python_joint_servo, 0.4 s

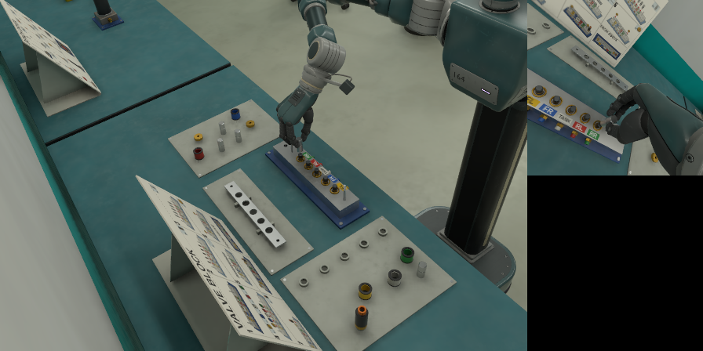R joints 97 72 -103 134 -128 69 -110, 455 -202 911, -1 0 -100, 100 0 -1, 10, tips 15 32 125, 24 58 126, 6 57 126, -10 42 59, -22 41 53. Torso joints 633. Base. Camera 957 577 1733, -31 -63 -71, -84 54 -11
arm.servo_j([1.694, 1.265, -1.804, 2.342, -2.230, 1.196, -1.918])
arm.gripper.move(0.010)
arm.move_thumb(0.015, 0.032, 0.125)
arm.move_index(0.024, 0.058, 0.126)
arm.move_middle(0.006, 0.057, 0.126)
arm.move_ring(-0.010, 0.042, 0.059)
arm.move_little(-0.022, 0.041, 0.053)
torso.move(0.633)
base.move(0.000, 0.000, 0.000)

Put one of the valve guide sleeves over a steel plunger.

arm.servo_j([1.687, 1.266, -1.806, 2.341, -2.238, 1.189, -1.916])
arm.gripper.move(0.000)
arm.move_thumb(0.015, 0.037, 0.123)
arm.move_index(0.023, 0.056, 0.125)
arm.move_middle(0.006, 0.054, 0.124)
arm.move_little(-0.022, 0.040, 0.053)
